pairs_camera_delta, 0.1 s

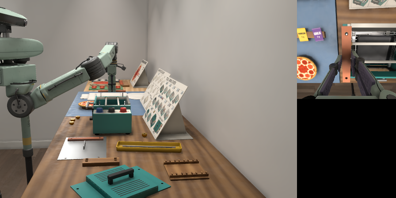R -223 -63 1740, -2 98 20, 13 20 -97, 23. Base. Camera 473, 2 -98 -20

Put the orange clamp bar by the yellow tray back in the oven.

position x=-1 y=+1 z=+0 grip=-10 | base forward=+0 left=+0 turn_left=+0.0
